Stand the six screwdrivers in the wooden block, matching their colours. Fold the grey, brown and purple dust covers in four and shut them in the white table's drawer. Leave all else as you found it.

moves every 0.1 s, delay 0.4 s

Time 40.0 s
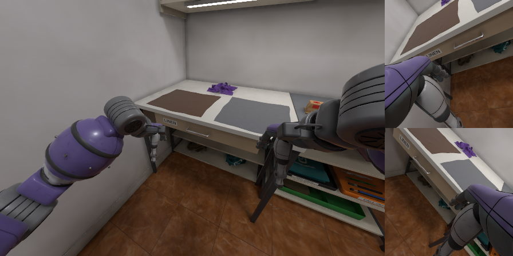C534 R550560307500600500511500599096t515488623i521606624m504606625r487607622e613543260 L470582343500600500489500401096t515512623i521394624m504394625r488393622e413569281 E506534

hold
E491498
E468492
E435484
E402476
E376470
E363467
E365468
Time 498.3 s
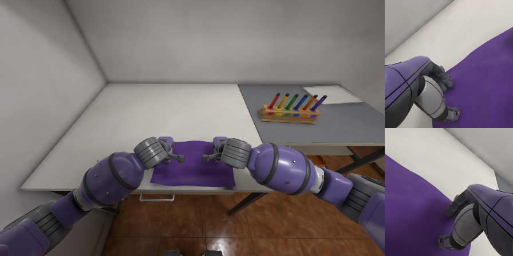C548 R528625323501600500500500600040t515519624i521574625m504574625r488575622e597576267 L477625324499600500500500400040t515481624i524425625m506425625r490460566e416590256 E500549

hold
R500501500 L500501500
hold
R500501500 L500501500
R500501500 L500501500
R500501500 L500501501
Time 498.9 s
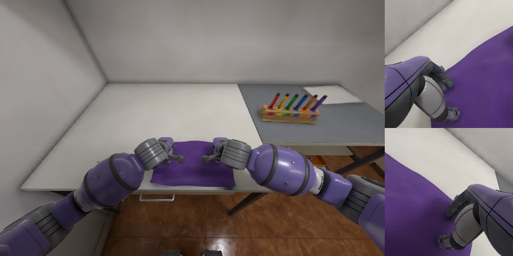C548 R528625323500600500500500600040t515519624i521574625m504574625r488575622e597576267 L477625324499600500500500400040t515481624i524425625m506425625r490460566e416590256 E500549

R500501503 L500501503
R500501505 L500501505
R500501506 L500501506
R500502507 L500501507i500500501
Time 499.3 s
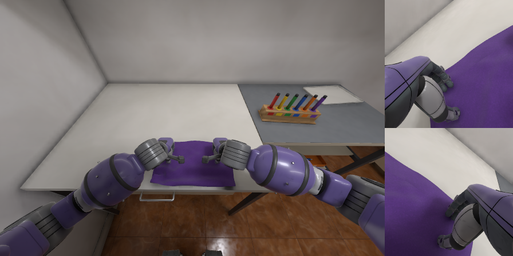C548 R528626323500600500500500600040t515519624i521574625m504574625r488575622e597576267 L477626324499600500500500400040t515481624i524425625m506426625r490460566e416590256 E500549

R500501507i501500500 L500501507
R500501506 L500501506i500500501m500499501
R500501506 L500501506
R500501506t499501500i500501500 L500501506
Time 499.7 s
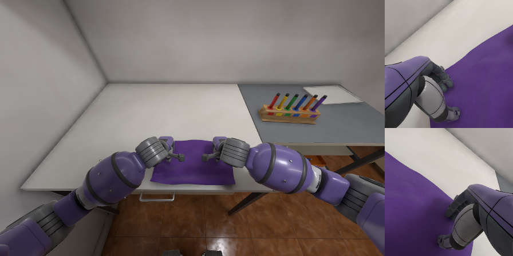C548 R528626326500600500500500600040t515519624i521574625m504574625r488575622e597576268 L477626326499600500500500400040t515481624i524426625m506426625r490460566e417590257 E500549

hold
R501501502m499501501 L499502502i500498500
Ri500502501
Rt500501500
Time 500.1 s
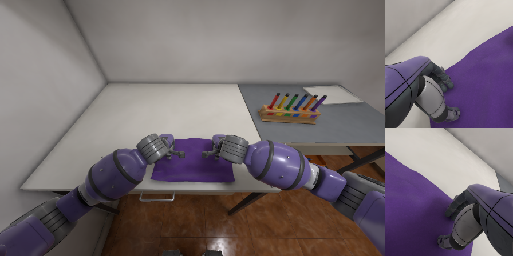C548 R528626329500600500500500600040t515519624i521573625m504574625r488575622e596576269 L477626329500600500500500400039t515481624i523427626m506426625r490460566e418590258 E500549

hold
R501500500m500501500 L500500500i501498500
R500493500 L500495500
R501484501i500501500m500501500 L500489500
R505476501500496500500 L499482500i499500500
R509474500500492500500i500499499m500499500 L496479500501501499500t500498500i499503500m500504499
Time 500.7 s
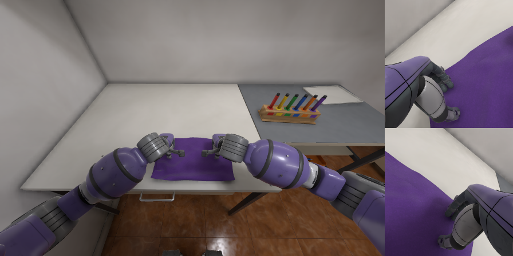C548 R528626329500600500500500600040t515520624i521574626m504574626r488575622e596576269 L477626330500600500500500400040t515481624i523426625m506426625r490460566e418590259 E500549

R514477500500487501500t500499500 L492479500504501499500t500496500i500505500m500506499
R518481501500483500500 L486481500506500500500t500496500i500505500
R520483501499482500500 L483484499507500500500t500496500i500505500m500505500
R519484501499482500500 L483485499508500500500t500497500i500505500m500504500
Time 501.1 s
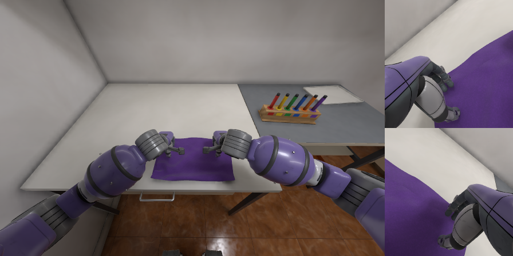C548 R530618329500600500496500600041t515520624i521575626m504575626r488575622e599572270 L477620329500600501499501400041t515481624i524425625m506425626r490460566e417588260 E500549

R517486500500484500500 L484487500507500500500t500497500i500504500
R515488501500487501500 L486489500506500500500t500497500
R511491501500490501500 L490492500505500500500t500497500i500502500m500501500
R507494500500493500500 L494495500503500500500t501489497i499506498m500506498r500500498
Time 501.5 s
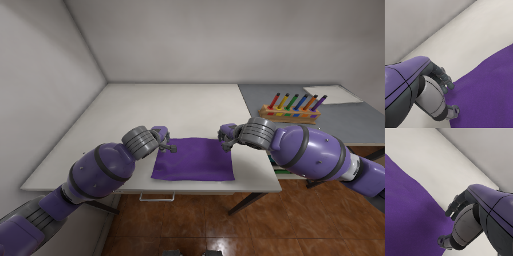C548 R537610329500600500472500596040t515519624i521574625m504574625r488575622e610561265 L471612330500600510499510400030t515476624i524431625m506432625r490460566e410586256 E500549

R504497500 L496497500502500500500t500499500i500501500m500500501r499500500
Li500498501r500500501e497497501
Re501496501 Li501497501m500497501r500500501
hold
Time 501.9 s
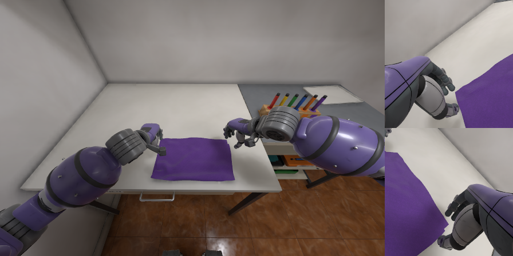C548 R543605330500600500455500589040t515519624i521574625m504574625r488575622e615555262 L465608330500598518499518402023t515473624i524435625m506435625r490460566e405583253 E500549

R500500500500500500500
hold
R500500500
R500501501500498500500t500504500i500496500m500496500r500496500 L500500501500502500500t500505500i500495500m500495500
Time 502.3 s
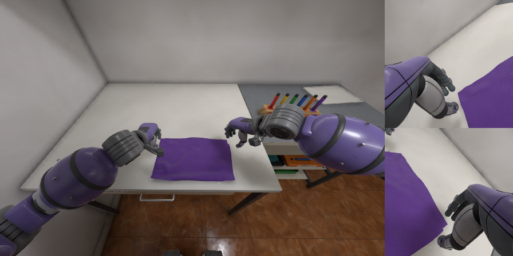C548 R544604330500600500453500588040t515519624i521574625m504574625r488575622e615554262 L465607330500598520499520402022t515472624i524435626m506435625r490460566e404582253 E500549

R499502503500495500500t501511498i500495499m500497499 L501501503499506501500
R498503504500492500500t500502500i500499500m500498500r500498500 L501502504499511501500
R497503505500490500500t501506499i500498500m500497499r500499500 L501503505498515502500
R497503506500489500500t501515496i500491499m500494499 L501503506498516502500
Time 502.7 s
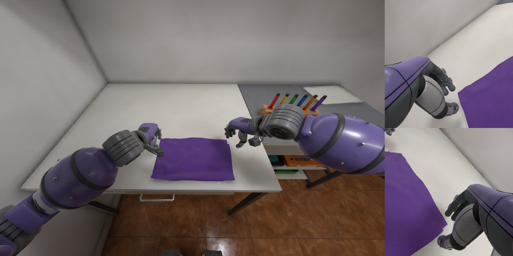C548 R544605330500600500453500588040t515519624i521574625m504574625r488575622e615554262 L465607330501598520498520402023t515472624i524435625m506434625r490460566e404582253 E500549

R498504506500488500500t500501500i500500501m500499500 L502503506498517502500
R498504506500488500500t499494502i500502501m500502501 L502503505498517502500
R497504506500488500500t499489503 L502503505498517501500
R497504506500488501500 L502502506498517501500
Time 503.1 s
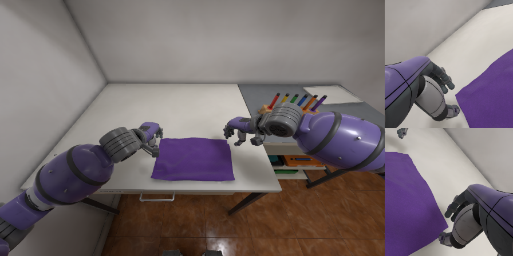C548 R543606331500600500442500581029t515526624i521570625m504570625r488571622e614554264 L465608332501598517481517403032t515477624i524430625m506430625r490460566e400578254 E500549

R497504506500488500500 L502502506498517502500
R497504506500488500500 L502503506498517502500
R497504506500488500500 L502503506498517501500
R498504506500488500500 L502503506498516501500
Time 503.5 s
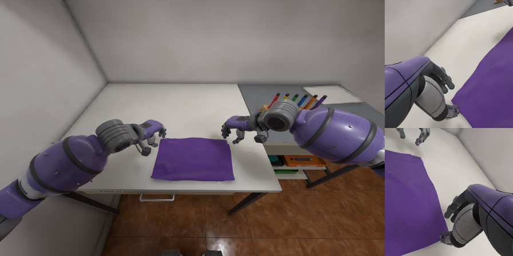C548 R542608334500600500428500569031t515524625i521570626m504570625r488571622e613554267 L466609334503599514456514411032t515477624i524430625m506430625r490460566e397573258 E500549

R497504505500488500500 L502503505499516502500
R497504506500488500500 L502502506499517502500
R497504506500488500500 L502502506498517502500
R498504506500488500500 L502503506498517502500
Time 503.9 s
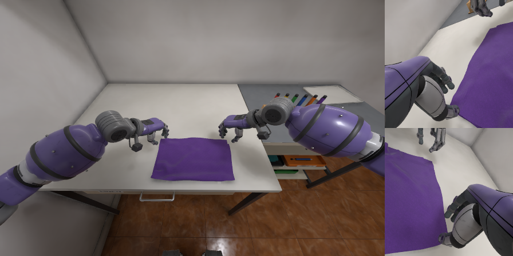C548 R540609337500600500416500555032t515523625i521570626m504570625r488571622e610555270 L467611337503599510434510425032t515477624i524430625m506430625r490460566e397569262 E500549

R498504506500488500500 L502503505498517502500
R497504506500489500500 L502502505498517502500
R497504506500488500500 L502503506498517502500
R498507506500488500500 L502504506498517502500
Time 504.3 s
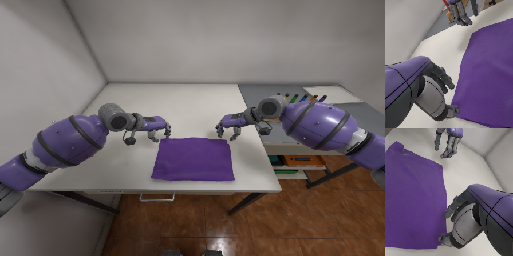C548 R539611339500600500408500538032t515523625i521570626m504570625r488571622e606557274 L468612339502600507417506444032t515477624i524430625m506430625r490460566e399567268 E500549

R499511506500488500500 L502506506498517502500
R499515506500489500500 L501510507498517501500
R499518505500489500500 L500515507498517501500
R500519504500491500500 L500519506499515500500
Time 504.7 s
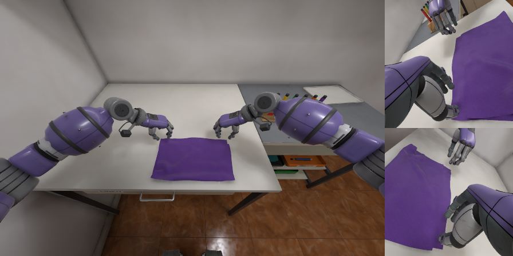C548 R538613342500600500402500521032t515523625i521570626m504570625r488571622e601559279 L469613341501600504406502467032t515477624i524430625m506430625r490460566e404566275 E500549

R501517503500494500500 L500520504499511500500
R500514501 L500518502499506501500
R500511500e498501502 L500514501
R500506500 L500509500500501500500
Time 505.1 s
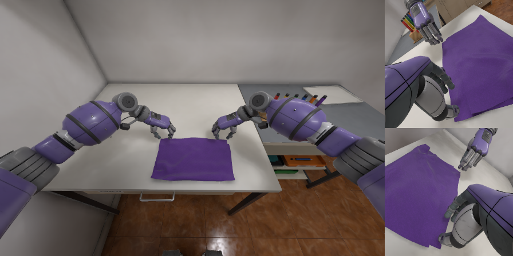C548 R537620344499600500400499504032t515523625i521570626m504570625r488571622e594562283 L469618344500600500400500492032t515477624i524430625m506430625r490460566e412567281 E500549

L500504500
R500501500
hold
hold
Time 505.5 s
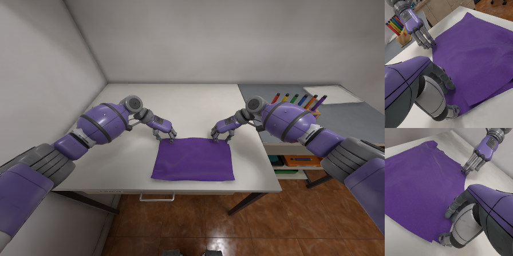C548 R538626345499600499400500501032t515523625i521570626m504570625r488571622e592562284 L469625345500600499400500500032t515477624i524430625m506430625r490460566e416569283 E500549

hold
R500501500 L500502500
R500502500 L500503500
L500503500
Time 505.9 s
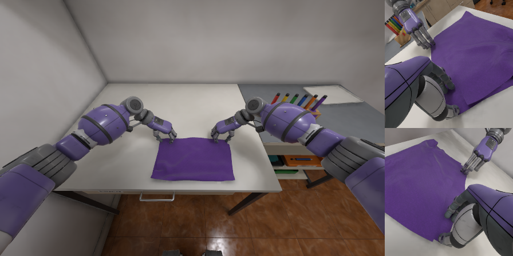C548 R538626345500600500400500501032t515523625i521570626m504570625r488571622e592563284 L470626345500600499400500501032t515477624i524430625m506430625r490460566e416569283 E500549

R500503500
Rt501500499 Li499500500
Rt500507500i500494500m500495500r500495500 Lt500496500i500505500m500504500
R498502500t500506500 L501503500
R497502500i500494500m500495500r500495500 L503503500i500505500m500504500
R497503500t500505500i500493500m500495500r500495500 L503503500t500496500i500505500m500504500
R497503500t500505500i500494500m500495500r500495500 L503503500i500505500m500504500
R497502500i500493500m500495500r500495500 L503503500t500496500i500505500m500504500
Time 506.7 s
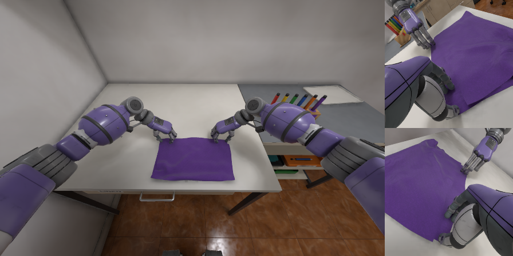C548 R537626345500600500400500501027t515526624i521568626m504568625r488569622e592563284 L470626345500600499400500501029t515476624i524432625m506432625r490460566e416569283 E500549

R498503500t500505500i500493500m500495500r500495500 L503502500t500496500i500505500m500504500
R498503500t500505500i500493499m500495500r500495500 L503503500t500496500i500505500m500504500
R498502500t500505500i500492499m500495500r500495500 L503503500t500496500i500506500m500504500
R498503500t500506500i500493499m500495500r500494500 L503503500t500496500i500506500m500504500
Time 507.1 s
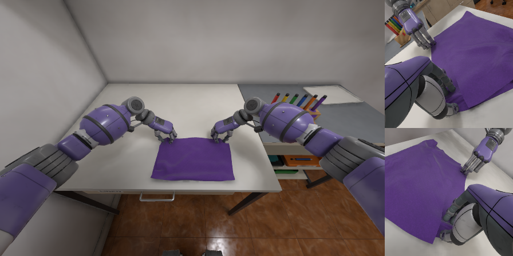C548 R536626345500600500400500501015t515531625i521560626m504561625r488562622e592563284 L471626345500600499400500501020t515472624i524438625m506437625r490460566e417569283 E500549

R498503500t500506500i500494499m500495500r500494500 Lt500496500i499506499m500504500
Rt500507499i500494498m500494499r500494500 Lt500496500i499506499m500504500
Rt500502499m500494499r500494500 L500503499t500496500i500506499m500504500
R500503500t501504498i499497499 Lt500495500m500505500
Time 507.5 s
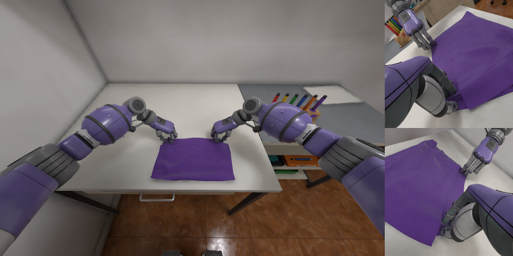C548 R535626345500600500400500501004t515536625i521553626m504556626r488556622e591563284 L472626345500600499400500501010t515468624i524444626m506442625r490460566e418569283 E500549

Rt502522492i498489496m501494497 L499503500t500495500i500505499m500505500
Rt505539481i497479490m502490494 Lt500494500i499504499m500506500
Rt508549470i496472484m502487491 Lt500493499m500507499
R501501500 L498502500t500495499m500503499
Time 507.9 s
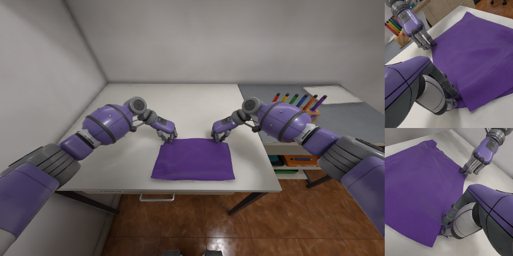C548 R534626345500600500400500501000t514536625i522551626m503552626r487549622e591563285 L473626345500600500400500501003t515465625i525449626m506446625r490460566e418569284 E500549

R501492499501500499500 L498494499501500501500t502479492i496511495m498510494r500500499
R500481500503500499500t508547471 L498482499503500501500t504463482i493519491m497518489r500500497
R500473500506500499500i496471484 L499473499507500500500t507453470i490524486m497525483
R500472499509500500500m504485492 L500472499509500500500i490524487r500500497
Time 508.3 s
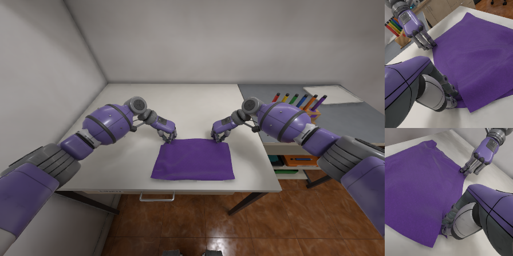C548 R534626345499600500400499501000t514539625i522551626m503552625r487547622e591563285 L473626345500600500400500501000t515464626i525450626m507448627r490460566e418569284 E500549

R501473499511500500500 L500474500510500500500t507455471r500500497
R501475500511501500500 L500475501511500500500
R500483500508500500500 L499483500508500500500r500500497
R500495499 L499495499r500499497
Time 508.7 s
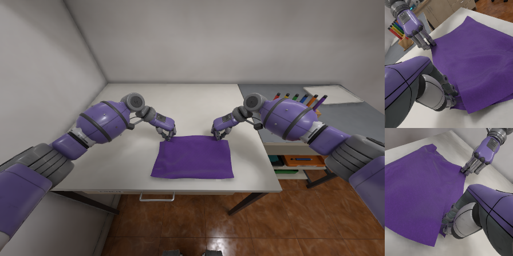C548 R534617345501600507400501500000t513541624i522551626m502552625r487547622e597560282 L473617345500600507400500501000t516460625i525450626m506450626r490460563e412567281 E500549

R500500500500500500500i496470483
Lr500499497
L500500500r500499498
hold
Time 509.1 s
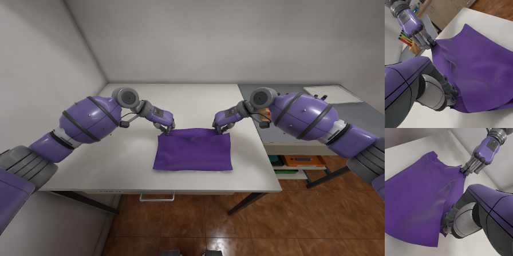C548 R534608345501598520400500500000t513542624i522552626m501552625r487547622e601557280 L473608345500598520400500501000t516460624i525450626m506450625r490460560e408565279 E500549

Lr500499499
R501495500501500500500 L500495501501500500500r500499499
R501486501503500500500 L500486501504500500500
R500475501506500500500e508488498 L499476501506499500500
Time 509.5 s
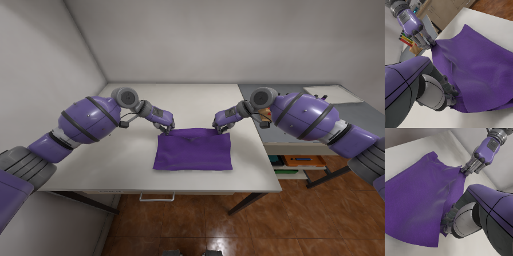C548 R534608345501598520400500501000t513542624i522552626m501552625r487547622e601557279 L473608345500598520400500501000t516460624i525450626m506450625r490458557e408565279 E500549

R500467502508500500500e510485497 L499467501508499500500
R500463502509501500500e510485497 L500462502509500500500
R500463502509501500500 L500463502508500500500
R500462502509500500500 L501462502508500500500
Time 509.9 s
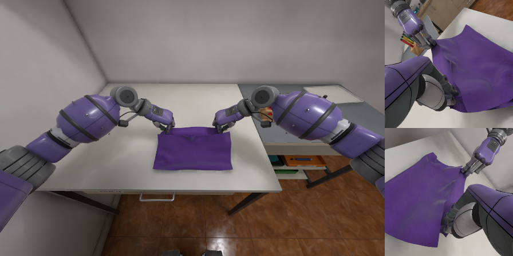C548 R534604345500597523400500501000t513542624i522552626m501552625r487547622e603555279 L473604346500597523400500501000t516460624i525450626m506450625r490457556e406564278 E500549

R500462502508500500500 L500463502509500500500
R500462504508500500500 L500462504509500500500e494485503
R500463506508500500500 L500463507508500500500
R500465510508500500500 L500465510507500500500m498522485
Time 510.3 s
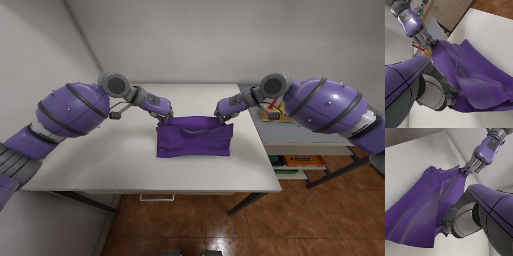C548 R534588347501593536400500501000t513542624i522552626m501552625r487547622e607549278 L473588347500593536400500500000t516460624i525450626m506451625r490457556e403559279 E500549

R500466515507500500500t509544472 L500466514506500499500
R500467517505500500500 L500467517505500500500
R501467519505500500500 L500468519505500500500
R501468519505500500500e492485511 L500467519506500500500
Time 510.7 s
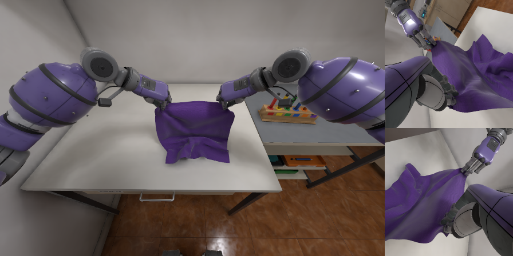C548 R534571349501588547400500501000t513542624i522551626m501552625r487547622e608544279 L473571350500588548400499500000t516459624i525450626m506451625r490457556e402552281 E500549

R501467519505500500500 L500467519506500500500
R500467519506500500500 L500467519505500500500
R500468520506500500500 L500468519505500500500
R501468519505500500500 L500468519506500500500
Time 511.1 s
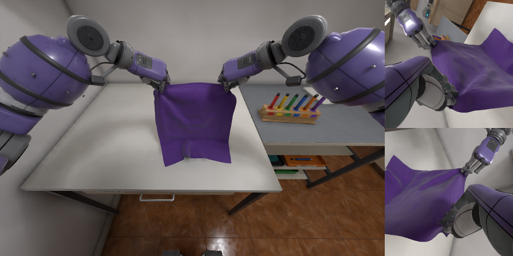C548 R534556357501584555400500501000t513542624i522552626m501552625r487547622e604538283 L473557358500584555400500500000t516459624i525450626m506451625r490457556e406547287 E500549

R501468519505500500500 L500468519506500500500
R500470517505501500500 L500470517505500500500
R500474515505501500500 L500474515504500500500
R500478512504500500500 L500479513504499500500
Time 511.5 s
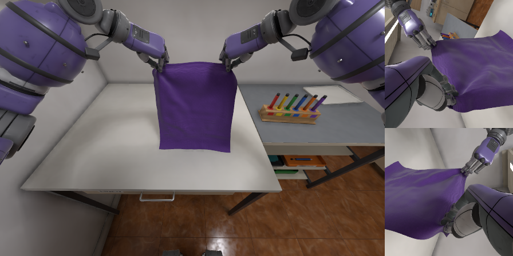C548 R534542366500579561400500501000t513543624i522552626m501552625r487547622e599532289 L473542367500579561400500501000t516459624i525450626m506451625r490457556e411540292 E500549

R501485509503500500500 L500485509
R501491506 L500490505502500500500
L500495502
R500499500 L499499501
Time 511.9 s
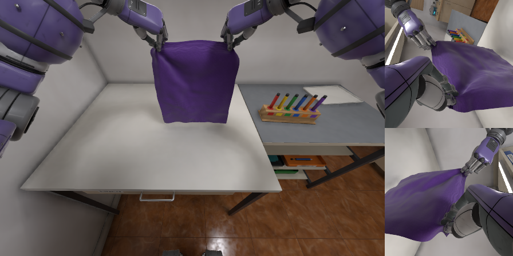C548 R534529374501575566400500501000t513543624i522552626m501552625r487547622e594527293 L474529374501575566400500501000t516459624i525450626m506451625r490457556e416533296 E500549

hold
hold
B499500500
B489500500
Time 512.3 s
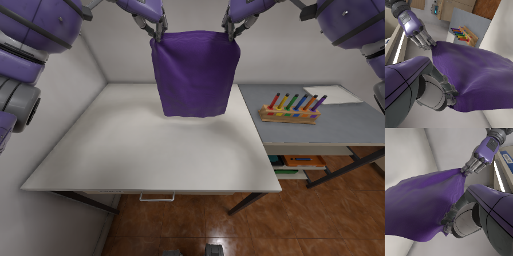C548 R534526376501574568400500501000t513543624i522552626m501552625r487547622e593526293 L474526376501573568400500501000t516459624i525450626m506451625r490457556e417531297 E500549

B474500499
B460499498
B454498498
B458498498
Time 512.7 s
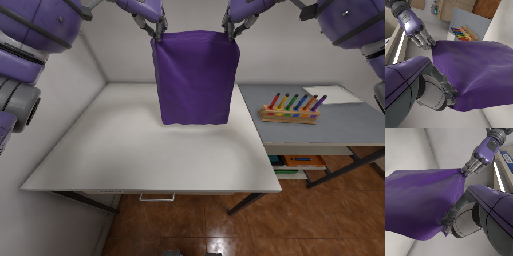C549 R534526376501574568400500501000t513543624i522552626m501552625r487547622e593526292 L474526376501573568400500501000t516459624i525450626m506451625r490457556e417531295 E500549

B471499499
B488500499
hold
hold
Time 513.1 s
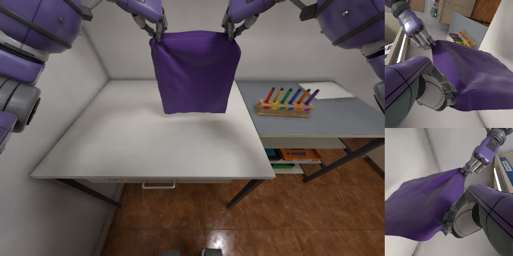C548 R534525376501573568400500501000t513543624i522552626m501552625r487547622e593526292 L474525376501573568400500501000t516459624i525450626m506451625r490457556e417532296 E500549

hold
hold
hold
hold
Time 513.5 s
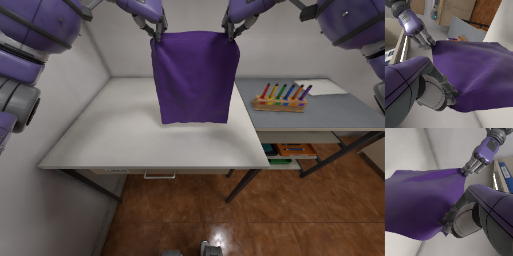C548 R534526376501574568400500501000t513543624i522552626m501552625r487547622e593526293 L474526376501573568400500501000t516459624i525450626m506451625r490457556e417532297 E500549

hold
R500500500 L500500500
hold
R500500500 L500500500
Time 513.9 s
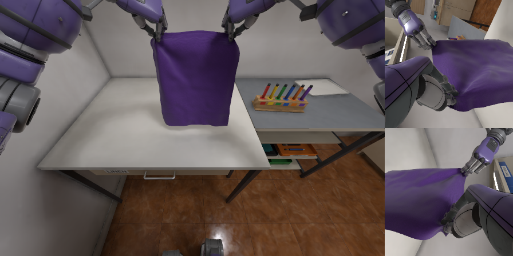C548 R534526376501573568400500501000t513543624i522552626m501552625r487547622e593526294 L474526376501573568400500501000t516459624i525450626m506451625r490457556e417532297 E500549

R498505503 L498505503
R496512506 L496512506
R494518506500499500500 L495519505499499500500
R493522503499499500500 L495523500
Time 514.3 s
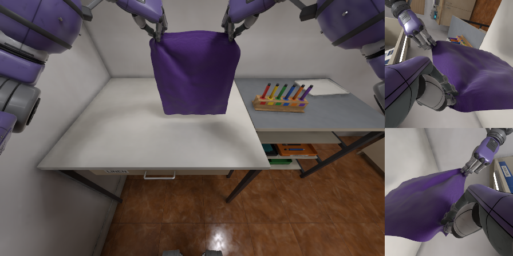C548 R534526376501574568400500501000t513543624i522552626m501552625r487547622e593526293 L474526376501573568400500501000t516459624i525450626m506451625r490457556e417532297 E500549

R495523493498500500500 L496523491498500500500
R498520482497500500500 L498520482496500500500
R500517477497500500500 L500517477496500500500
R501517476496500500500 L501517476497500500500
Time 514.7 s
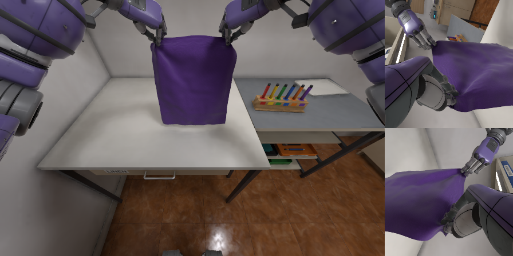C548 R532532378500574567400500500000t512543624i522551626m501552625r487547622e592530294 L472532378500574567400500500000t516459624i525450626m506451625r490457556e416536296 E500549

R500518476496500500500 L500518476496500500500
R500518477496500500500 L499518477496500500500
R500519478496500500500 L500519478496500500500
R500519478496499500500e512505488 L500519479496500500500
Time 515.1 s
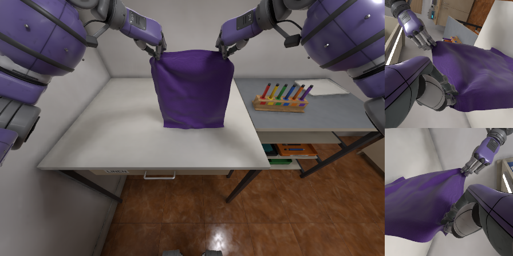C548 R531541370500576564400500500000t512543624i522551626m501552625r487547622e597535290 L471541370500577564400500500000t516459624i525450626m506451625r490457556e410542291 E500549

R500520478496499500500 L500520479496500500500
R500520480496500500500 L500520479496500500500
R500521480496500500500 L500520479495501500500
R500521479496500500500 L500520479495500500500
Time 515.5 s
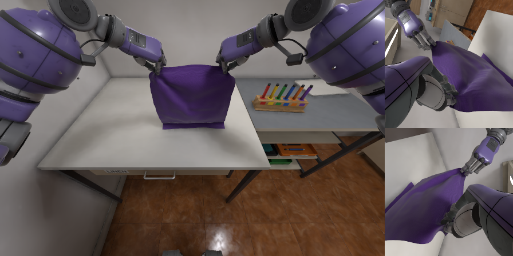C548 R531549360500580560400500500000t512543624i522551626m501552625r487547622e603538285 L471549360500580560400500500000t516459624i525450626m506451625r490457556e405546286 E500549

R500520479495500500500 L500520479496500500500
R500520479495500500500 L500520479496500500500
R500520479496500500500 L499520480495500500500
R500521479496500500500 L500521479495500500500
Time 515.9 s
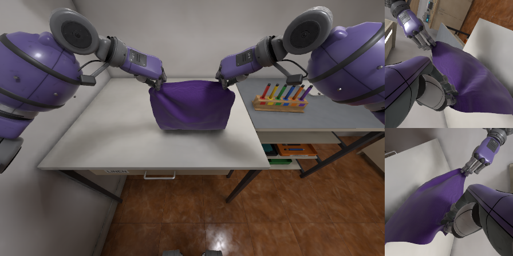C548 R531558350500583555400500500000t512543624i522551626m501552625r487547622e607541280 L471558350500584555400500500000t516459624i525450626m506451625r490457556e401550280 E500549

R500520480496500500500 L500520479496500500500t506456472
R501520479496500500500 L500520479496500500500e490502486
R500520479496500500500 L500521479496500500500
R500520480496500500500 L500520479496500500500
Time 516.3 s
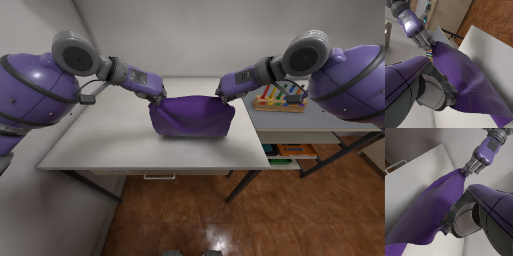C548 R531567341500587550400500500000t512543624i522551626m501552625r487547622e611544275 L471567341500587550400500500000t516459624i525450626m506451625r490457556e397554274 E500549

R500521479495500500500 L500520479495500500500
R500521478495500500500 L500521479495500500500
R500520480496500500500 L500520480496500500500
R500520480496500500500e507501489 L499520480496500500500
